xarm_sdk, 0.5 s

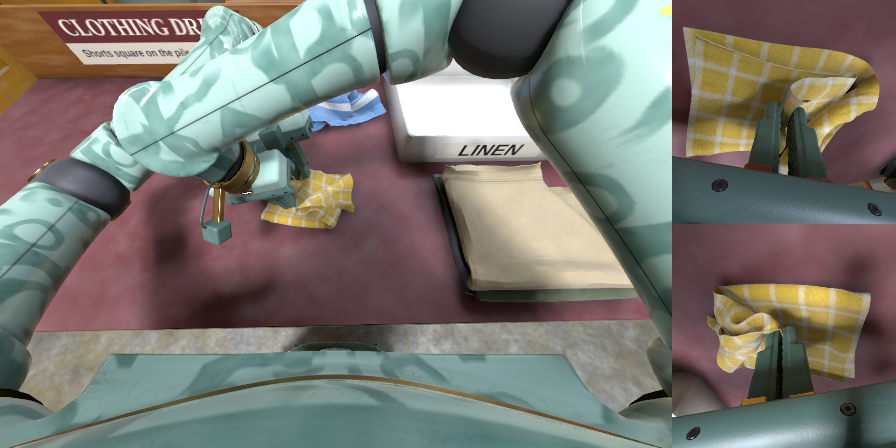R 425 89 63, 22 -32 -92, 2 95 -32, 2. L 505 71 51, -22 -31 -93, -1 -95 32, 8. Base. Head 0 62. Camera 199 0 405, 47 0 -88, 0 -100 0
right.set_servo_cartesian([425.3, 88.8, 63.1, -160.8, 12.4, -176.8])
right.set_gripper_position(13)
left.set_servo_cartesian([505.2, 71.2, 51.5, 161.1, 12.1, -4.7])
left.set_gripper_position(63)
base.move(0.0, 0.0, 0.0)
head.move(0.0, 62.1)

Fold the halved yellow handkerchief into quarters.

right.set_servo_cartesian([427.4, 115.0, 32.5, -158.1, 12.5, -175.9])
right.set_gripper_position(18)
left.set_servo_cartesian([506.5, 91.5, 27.2, 158.1, 11.9, -5.3])
left.set_gripper_position(31)
